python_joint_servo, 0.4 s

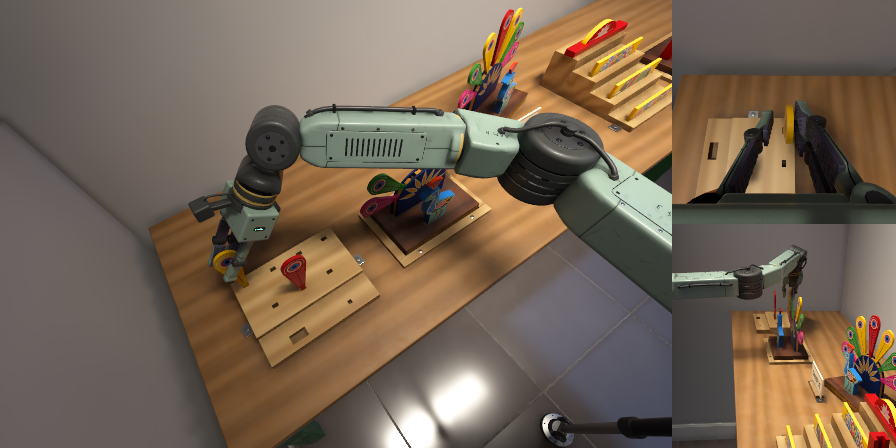R joints 22 93 -82 67 108 -67 147, 880 274 121, 14 58 -80, 97 -24 0, 27. Torso joints 585. Base. Camera 541 300 602, 44 -35 -83, -72 -68 -9
arm.servo_j([0.376, 1.615, -1.424, 1.175, 1.893, -1.172, 2.568])
arm.gripper.move(0.027)
torso.move(0.585)
base.move(0.000, 0.000, 0.000)

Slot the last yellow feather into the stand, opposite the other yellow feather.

arm.servo_j([0.371, 1.613, -1.424, 1.167, 1.892, -1.172, 2.565])
arm.gripper.move(0.000)
